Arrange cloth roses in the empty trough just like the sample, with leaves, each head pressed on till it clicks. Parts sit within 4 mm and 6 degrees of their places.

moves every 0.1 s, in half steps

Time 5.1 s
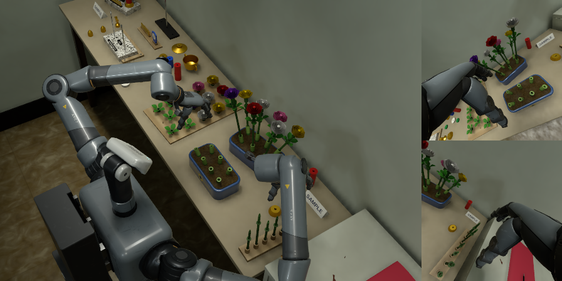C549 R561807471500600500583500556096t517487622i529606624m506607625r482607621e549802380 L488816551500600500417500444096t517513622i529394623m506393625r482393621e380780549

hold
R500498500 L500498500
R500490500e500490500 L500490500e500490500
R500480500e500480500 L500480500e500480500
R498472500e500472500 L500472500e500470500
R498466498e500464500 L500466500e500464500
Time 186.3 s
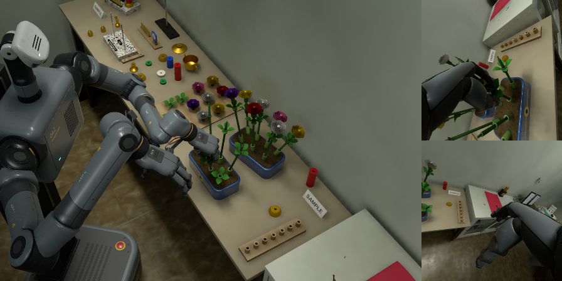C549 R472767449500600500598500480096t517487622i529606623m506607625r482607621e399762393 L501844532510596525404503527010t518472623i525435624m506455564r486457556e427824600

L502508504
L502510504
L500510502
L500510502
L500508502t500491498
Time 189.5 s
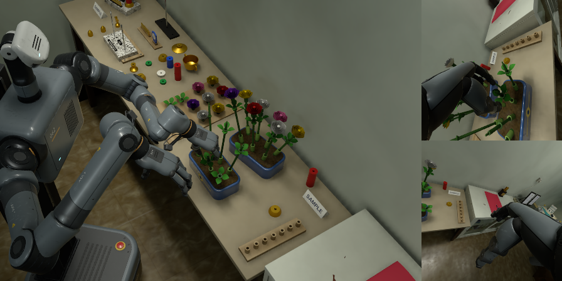C549 R472767449500600500598500480096t517487622i529606623m506607625r482607621e399762393 L500836530510596525404503527027t517484623i526424625m506456575r487460566e429824598

L495460491
L497466492
L500480496
hold
hold
hold
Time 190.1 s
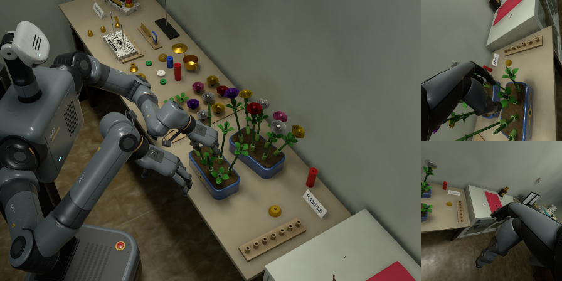C549 R472767449500600500598500480096t517487622i529606623m506607625r482607621e399762393 L500831529510596525404503527027t517484623i526424625m506456575r487460566e432823596

Le490518483
L498500498e477538460
L498500498e470546447
Le467542443
Le467538441
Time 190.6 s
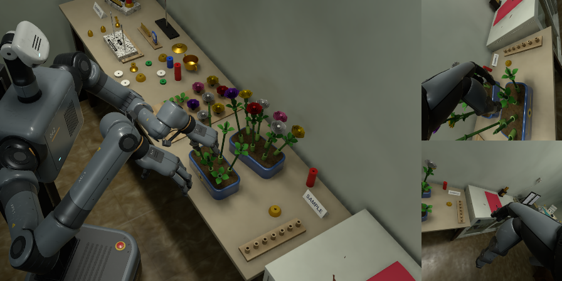C549 R472767449500600500598500480096t517487622i529606623m506607625r482607621e399762393 L499830529510596525404503527027t517484623i526424625m506456575r487460566e426831586

Le467534439
Le475524453
hold
hold
hold
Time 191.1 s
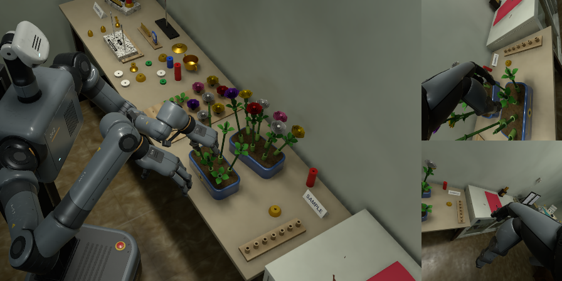C549 R472767449500600500598500480096t517487622i529606623m506607625r482607621e399762393 L499831529510596525404503527027t517484623i526424625m506456575r487460566e421836577

L489498527t500503500i501496500
L478496555t500504500
L469498580500502500500
L465502597498504502500
L465510605494508505500
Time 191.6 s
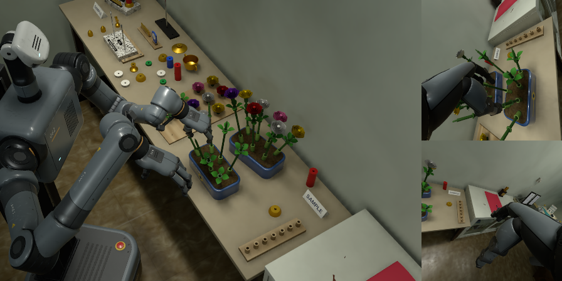C549 R472767449500600500598500480096t517487622i529606623m506607625r482607621e399762393 L493831547510597524404503529033t517487623i527421625m506456575r487460566e411838586

L467516604492510505500
L469522602492512505500
L471528600493512507500
L473534600493512507500
L473538600492512505500
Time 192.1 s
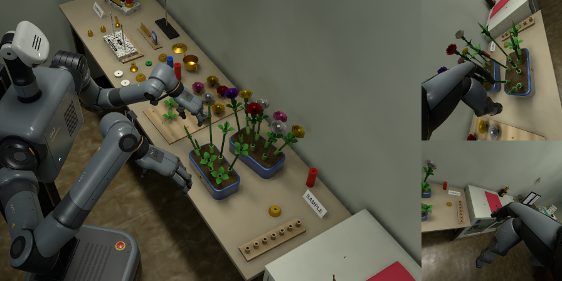C549 R472767449500600500598500480096t517487622i529606623m506607625r482607621e399762393 L485838575507599515408501540033t517487623i527421625m506456575r487460566e390839599

L473542598492512505500
L470546594491512505500
L468550590491512505500e446492506
L464554589492512505500
L459556583493512507500
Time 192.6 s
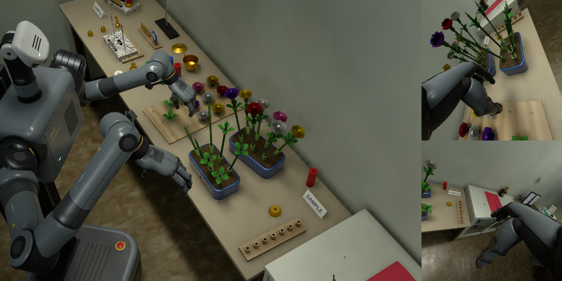C549 R472767449500600500598500480096t517487622i529606623m506607625r482607621e399762393 L476852600504600507414500550033t517487623i527421625m506456575r487460566e374836602

L455558580493512507500
L450558576491512505500
L448558572492512505500
L450554560496508502500
L457546547498504502500
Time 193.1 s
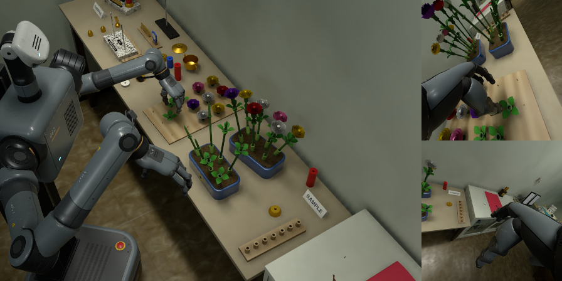C549 R472767449500600500598500480096t517487622i529606623m506607625r482607621e399762393 L464867618501600500419500558033t517487623i527421625m506456575r487460566e364832605

L473538527
L489530509
L498518500
hold
hold
L500500500
